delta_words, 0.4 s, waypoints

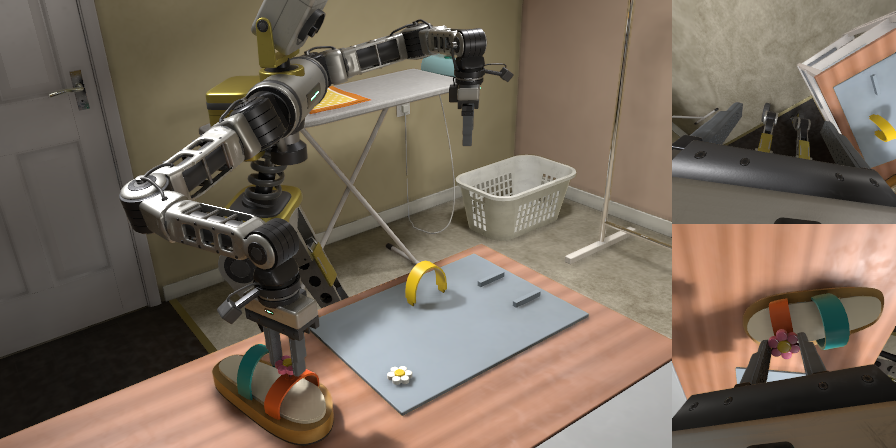R -120 625 810, 0 100 -1, -79 1 62, 38. L 282 486 1462, 0 100 0, -22 0 -98, 110. Base. Camera 733, -3 43 90, 100 7 0

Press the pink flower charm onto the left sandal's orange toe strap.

R right 1 down 11 tipaway 1 cw 1 close 38 L right 0 B500500500
